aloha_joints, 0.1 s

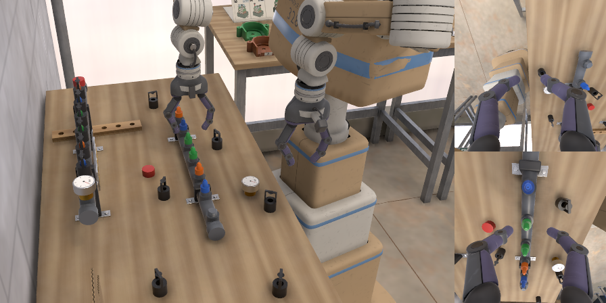R joints 100 0 -112 83 -69 12 6, 394 -70 101, 0 1 -100, -98 22 0, 59, tips 0 -38 146, 0 37 147. L joints 121 43 -115 136 -72 12 -13, 290 272 180, 1 0 -100, 97 -24 1, 35, tips 0 26 146, 0 -26 147. Torso joints 569. Base. Camera 887 1036 840, -40 -73 -56, -88 47 1
[2.111, 0.743, -2.006, 2.372, -1.257, 0.213, -0.231, 0.28, 0.000, 0.026, 0.146, 0.000, -0.026, 0.147, 1.742, -0.008, -1.950, 1.441, -1.205, 0.205, 0.108, 0.46, 0.000, -0.038, 0.146, 0.000, 0.037, 0.147, 0.569, 0.000, 0.000, 0.000]

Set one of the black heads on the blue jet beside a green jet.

[2.116, 0.743, -2.004, 2.374, -1.258, 0.219, -0.229, 0.28, 0.000, 0.027, 0.146, 0.000, -0.026, 0.146, 1.813, 0.056, -1.909, 1.691, -1.214, 0.189, 0.150, 0.47, 0.000, -0.039, 0.146, 0.000, 0.038, 0.147, 0.568, 0.000, 0.000, 0.000]
